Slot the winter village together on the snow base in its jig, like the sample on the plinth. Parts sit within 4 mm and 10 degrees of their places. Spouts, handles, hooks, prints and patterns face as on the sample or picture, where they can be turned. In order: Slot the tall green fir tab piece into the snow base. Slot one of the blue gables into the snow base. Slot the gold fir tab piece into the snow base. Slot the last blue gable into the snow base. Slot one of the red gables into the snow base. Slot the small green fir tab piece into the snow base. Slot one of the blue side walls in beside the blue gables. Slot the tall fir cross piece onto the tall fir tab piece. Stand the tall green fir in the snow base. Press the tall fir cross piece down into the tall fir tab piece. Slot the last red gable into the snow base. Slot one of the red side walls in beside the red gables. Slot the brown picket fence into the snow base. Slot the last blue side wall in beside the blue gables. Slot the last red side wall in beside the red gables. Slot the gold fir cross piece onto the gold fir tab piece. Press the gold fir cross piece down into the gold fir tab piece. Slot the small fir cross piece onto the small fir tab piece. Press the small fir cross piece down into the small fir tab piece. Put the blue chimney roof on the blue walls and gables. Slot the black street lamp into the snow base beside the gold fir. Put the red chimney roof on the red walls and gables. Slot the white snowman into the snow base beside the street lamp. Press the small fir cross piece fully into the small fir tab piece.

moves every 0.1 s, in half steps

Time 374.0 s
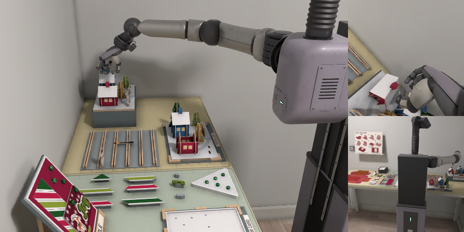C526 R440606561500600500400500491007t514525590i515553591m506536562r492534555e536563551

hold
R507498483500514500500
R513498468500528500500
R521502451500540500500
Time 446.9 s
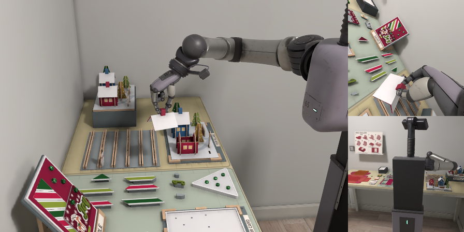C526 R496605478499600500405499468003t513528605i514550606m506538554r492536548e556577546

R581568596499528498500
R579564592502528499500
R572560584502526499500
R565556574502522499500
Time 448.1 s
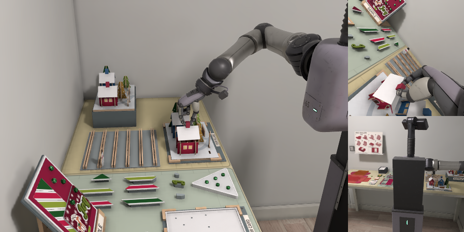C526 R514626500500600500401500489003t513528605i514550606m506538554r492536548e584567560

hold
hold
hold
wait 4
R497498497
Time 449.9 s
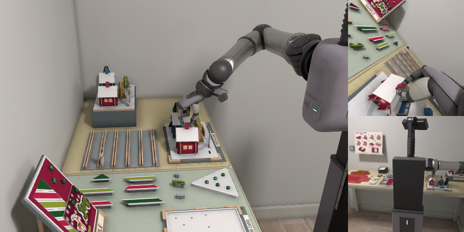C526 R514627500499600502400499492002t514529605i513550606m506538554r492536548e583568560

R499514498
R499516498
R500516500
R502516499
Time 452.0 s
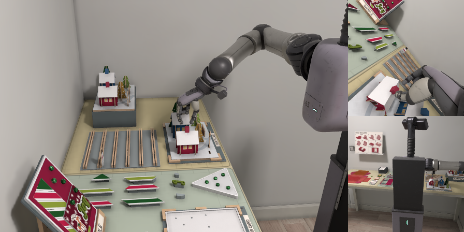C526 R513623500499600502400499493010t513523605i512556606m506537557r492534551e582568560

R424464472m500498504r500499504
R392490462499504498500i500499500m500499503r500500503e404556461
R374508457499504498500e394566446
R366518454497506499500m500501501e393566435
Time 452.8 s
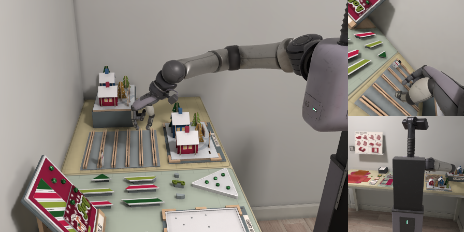C526 R475625487501600501400501498010t513523605i512555606m506536561r492534555e554583543

R366522454501506502500m499501501e418524398
R376522456
R387520462499504503500
R402518466499504503500
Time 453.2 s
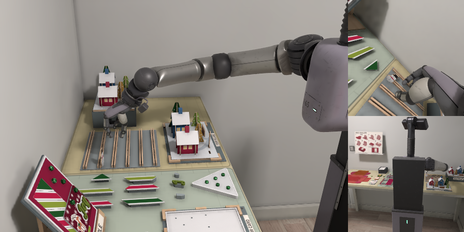C526 R456628481501600500400501500010t513523605i512555606m505537562r492534555e542586527

R418520472
R444524481
R467526488
R484520494
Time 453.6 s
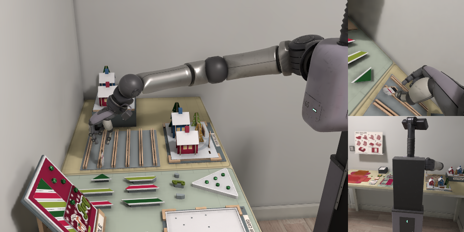C526 R447632478500600500400500501010t513523605i512555606m505537562r492534555e536586516

hold
R499504498
hold
hold
hold
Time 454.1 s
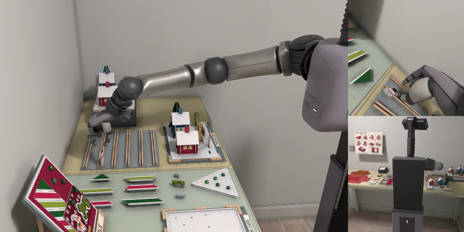C526 R446633478500600500400500501010t513523605i512555606m505537562r492534555e536586515

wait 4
R504496498
hold
hold
hold
R503504497t500502500i500498500
R503514497t500507498i501493498e502512495
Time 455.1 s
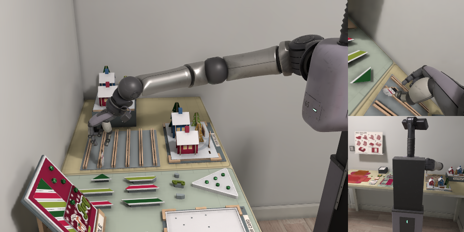C526 R446633478500600500400500501009t513524605i513555606m505537562r492534555e536586515

R504528498t500502500i500498500e501518493
R504540498e502522490
R502536499
R502526499
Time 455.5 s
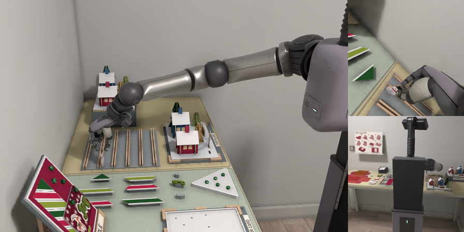C526 R447638478500600500400500501006t513526605i513553606m505537562r492534555e536589514

hold
hold
hold
hold
Rt500505500i501494500
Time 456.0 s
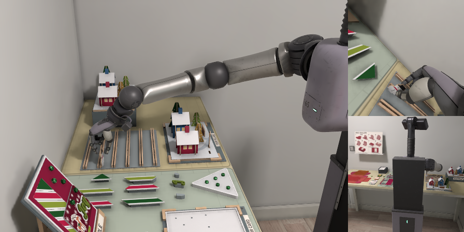C526 R447640478500600500400500501006t512526605i513553606m505537562r492534555e536589513

hold
Rt500506500i501493500
Rt500506499i501493499
Rt500506500
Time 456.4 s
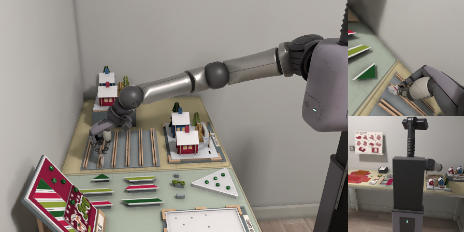C526 R447640478500600500400500501000t513532605i514546606m505537562r492534555e536589513

Rt500503500i500498500
Rt500503499i500496499m500500499r500500499
Rm501500498
Rt501505498i501493498r500500498
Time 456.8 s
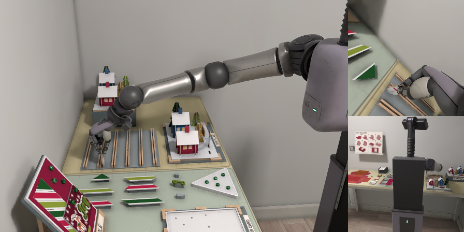C526 R447640478500600500400500501000t512532605i514544606m505537561r492534554e536589513

Ri501494498m500500498
hold
Rt501507498i501494498
R503486497t501509497m500500498r500501498
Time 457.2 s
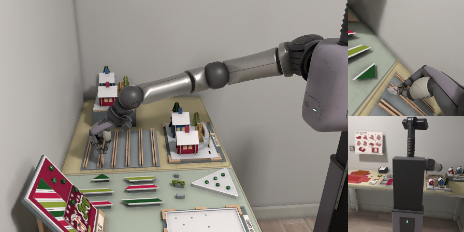C526 R447640478500600500400500501000t512531605i514542605m505537559r492534553e536589513

R503472497
R502454499m500500498r500500498
R502444499m500500498r500500498
R502452499
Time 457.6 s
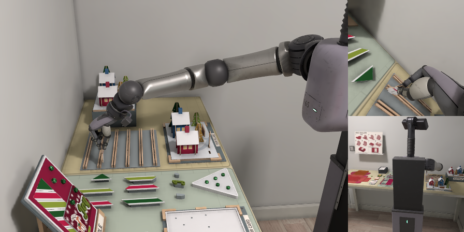C526 R447635478500600500400500501000t512532605i514542605m505537557r492534551e536587515

hold
hold
hold
hold
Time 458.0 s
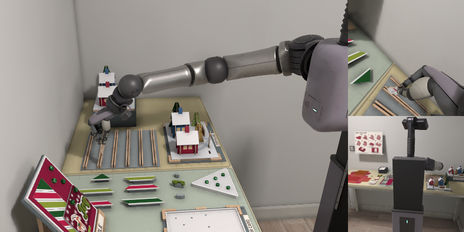C526 R447632478500600500400500501000t512532605i514542605m505537556r492535550e536586515

hold
B497502500
B486507500
Rt502510497r500501500 B472514500
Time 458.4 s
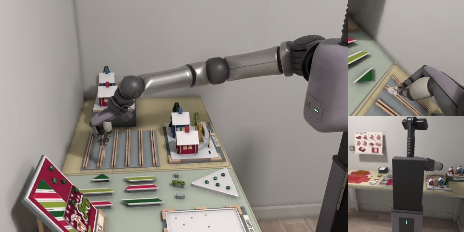C526 R449633477500600500400500501000t512532605i514542605m505537556r492535550e538586514

B459520500
B452524500
B449526500
B453524500
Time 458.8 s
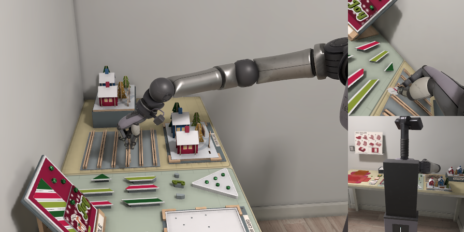C526 R472631469500600500400500501000t512532605i514543605m505537556r492535550e558586508

B461520500
B474513500
B488506500
hold
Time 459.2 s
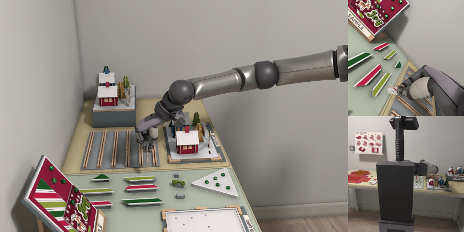C526 R483631466499600500400499501000t512532605i514543605m505537556r492535550e571586503

hold
hold
hold
hold
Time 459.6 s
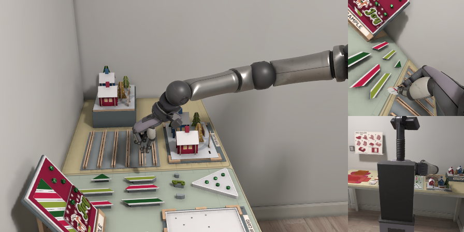C526 R481632466500600500400500501000t512532605i514543605m505537556r492535550e570586503

hold
hold
hold
hold
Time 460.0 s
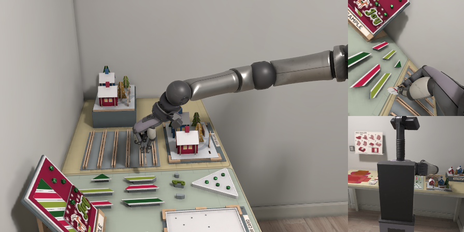C526 R481632466500600500400500501000t512532605i514543605m505537556r492535550e571586503

R519492509
R537486521
R562480536501500502500
R581474545
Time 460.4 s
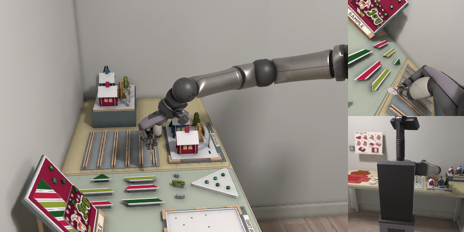C526 R487630469499600500400499501000t512532605i514543605m505537556r492535550e573585509

R599468557499498503500e568492610
R611462565499498503500e580486613
R620458570499498503500e591478613
R625456572500498504500e599466607
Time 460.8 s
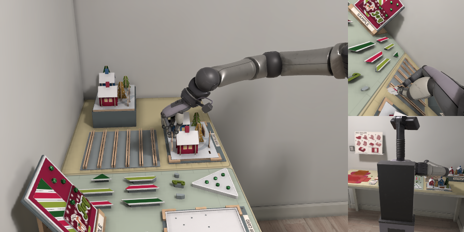C526 R503625480497600500400497500000t512532605i514543605m505537556r492535550e584584526

R628458573
R628462573
R625480572501498502500
R619502568
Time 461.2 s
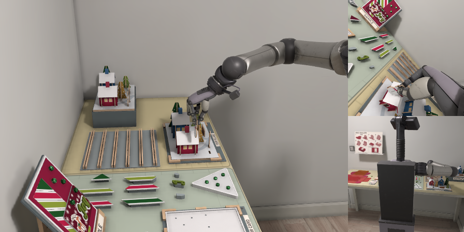C526 R522620491495600500400495499000t512532605i514543605m505537556r492535550e601576542

R595536552
R566562537500500500500
R535576520
R517576508
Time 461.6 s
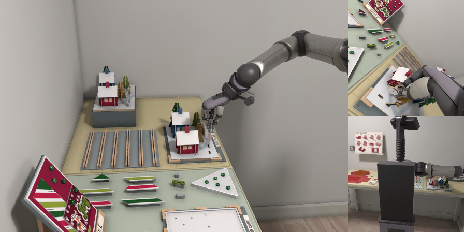C526 R533629497494600500400494499000t512532605i514543605m505537556r492535550e613570547

R505564502
R502548499
R501530497
hold
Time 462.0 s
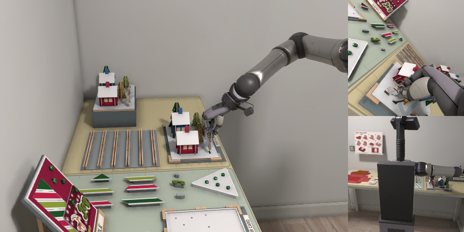C526 R533636498495600500400495499000t512532605i514543605m505537556r492535550e613572547

hold
hold
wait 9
R497500499
hold
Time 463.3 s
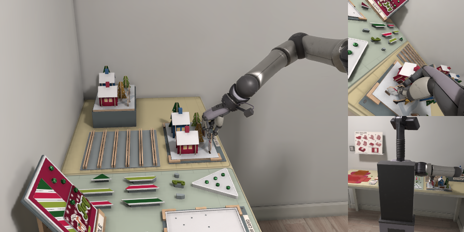C526 R533637497495600500400495499000t512532605i514543605m505537556r492535550e613573547

hold
hold
hold
R500502500498506496500
R500506500496510491500
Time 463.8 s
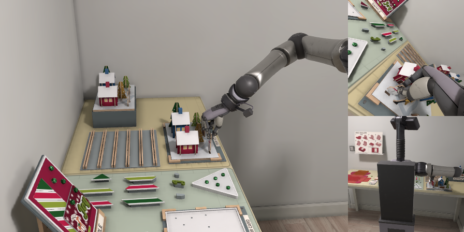C526 R533637498495600500400495500000t512532605i514543605m505537556r492535550e612573547

R498508501496510491500
R499506498498508494500
R499504498
hold
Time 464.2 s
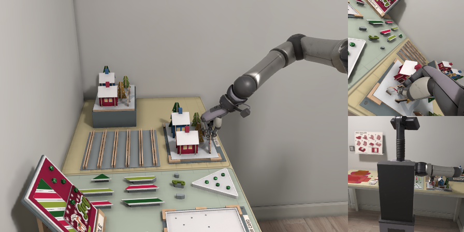C526 R533638498499600498400499505000t512532605i514543605m505537556r492535550e611574546

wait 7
R502498499
R504498498499500498500
hold
hold
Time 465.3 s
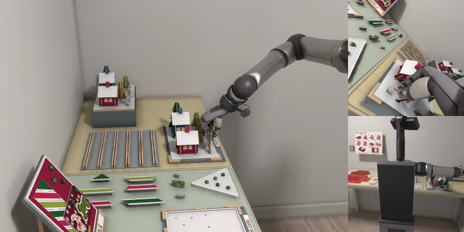C526 R533638498499600498400499505000t512532605i514543605m505537556r492535550e611574546

hold
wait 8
R499502498
R499504498
R499506498
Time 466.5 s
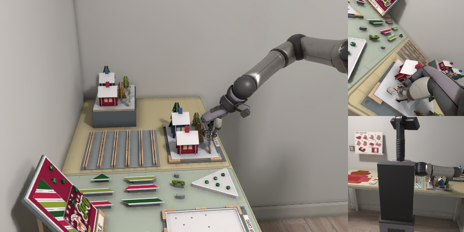C526 R533639498499600498400500505000t512532605i514543605m505537556r492535550e611574546

hold
hold
R501502497
hold
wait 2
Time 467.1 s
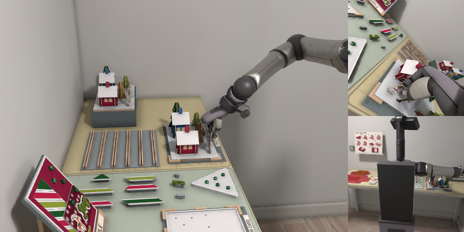C526 R533639498499600498400500505000t512532605i514543605m505537556r492535550e611574546

R499504498t503512497i501493498
R501506497t503514496i502491497m500500498r500500499
R501508497t503514495r500500498
R502510499i501489496m500500498
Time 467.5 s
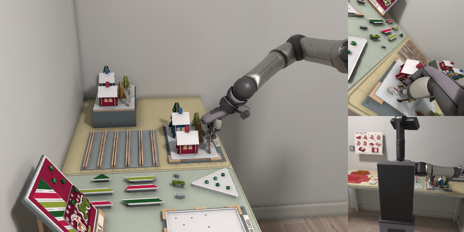C526 R533640497499600498400499505000t513534605i515544606m505537554r492535548e611574546

R502510499m500501498r500501498
R500510500
hold
hold
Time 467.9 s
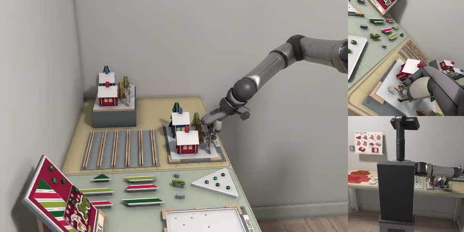C526 R533641498499600498400499505000t513534605i514544606m505538553r492536547e611574546

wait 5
R501502497t501507498i501494498
R501500497t501500500i500501500
Rt500499500i500502500
Rt500498500i499503501
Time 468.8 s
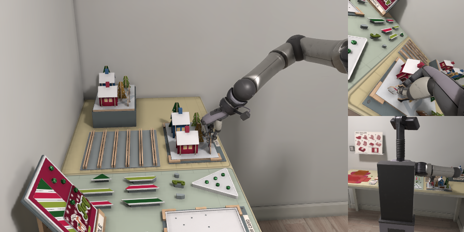C526 R533641497499600498400499505000t512531605i514544606m505538553r492536547e611574546

Rt500497499i499505500
R500498500t501493500i499511500m500499502r500499502
R500492500t501492500i499510499m500500505r500499504
R500484500t500496500i499507499r500499504
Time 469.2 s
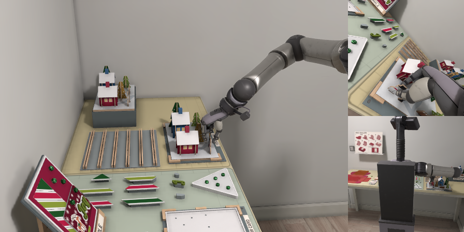C526 R533641498500600498400500505006t513525605i513551606m505537555r492536549e611574546

R501474497i500503500m500500504r500499505
R504468498t500501500r500499504
R508462499t500501500i500499500m500500502r500499504
R515458500m500500502
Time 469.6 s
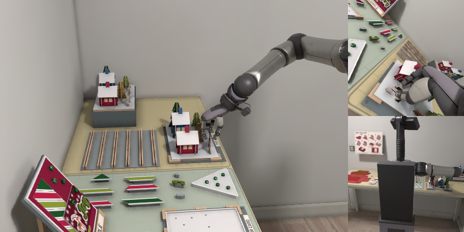C526 R533636498499600498400499505008t513525605i513554606m505537559r492534554e612573546

R524456500
R531458502m500500502
R527468501
hold
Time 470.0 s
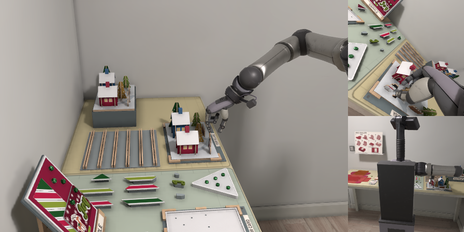C526 R537630498499600498400499505008t513525605i513554606m505537561r492534555e616569548

Rm500499501
hold
hold
R499486498t500497500i500503500
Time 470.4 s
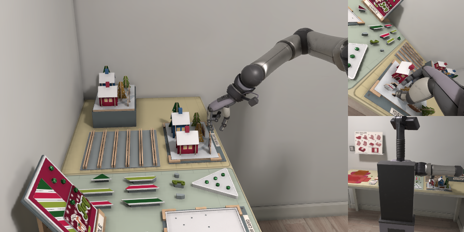C526 R538629498499600498400499505007t513525605i513553606m505536562r492534555e616569548

R498470501t500488500i500512500
R492450506t500488500i500512500
R483436512
R473428518
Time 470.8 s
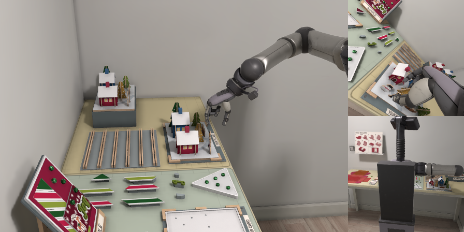C526 R537623499499600498400500505024t513514605i513565606m505536562r492534555e617568548

R468428523
R470436522
R476446519
R483464512
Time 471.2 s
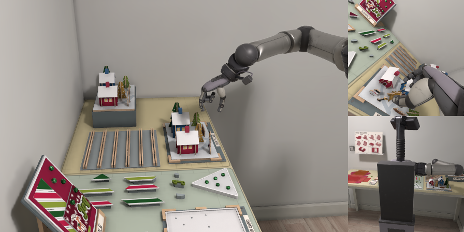C526 R532613503500600498400500505026t513513605i513566606m505536562r492534555e617567548

hold
R496490502
hold
hold
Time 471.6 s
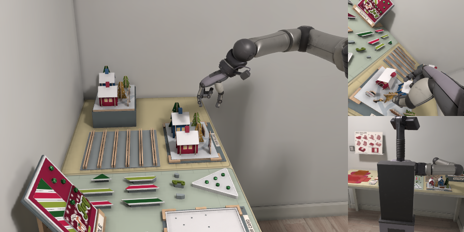C526 R531611504499600498400500505026t513513605i513566606m505536562r492534555e616567548

hold
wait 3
R496508515500498500500t500510500i500491500
R491516534500496500500t500513500i500487500
R487528560502494499500t500505500i500494500
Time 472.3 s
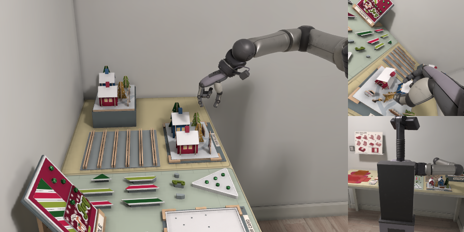C526 R531612506500600498400500504015t513520605i513559606m505536562r492534555e617566548

R482536578503492501500t501513497i502487497m500500499r500500499
R477546597503490501500t500502500i500497500m500500501r499500500
R473550612503488501500t501508497i501490497m500500499r500500499
R471554619502488499500t502520492i503479491m500500498r500500498
